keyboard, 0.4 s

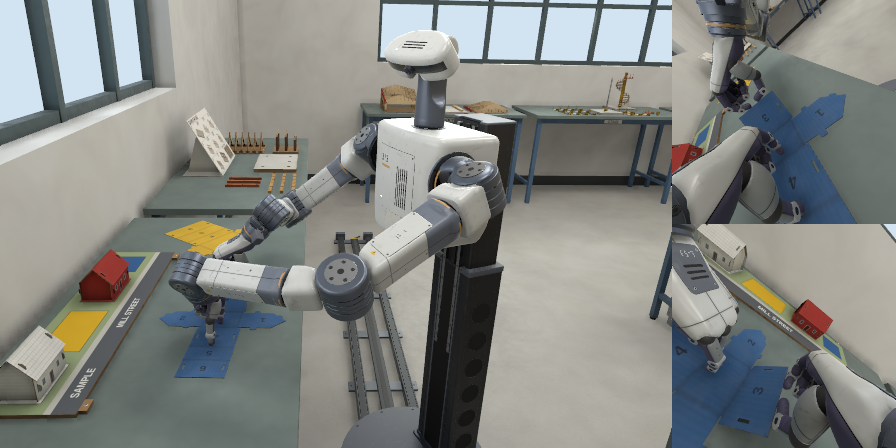R -266 618 1178, -5 100 -1, -100 -5 1, 4, tips 16 33 105, 18 61 107, 6 43 74, -10 40 66, -21 39 60. L -266 658 1024, -1 100 0, -1 0 -100, 47, tips 14 -4 124, 15 -88 124, 6 -44 74, -10 -40 66, -21 -39 60. Base. Camera 673, 1 36 93, 100 -2 0

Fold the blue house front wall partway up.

R> a1 r12 s34 L> x3 index 0 -1 0
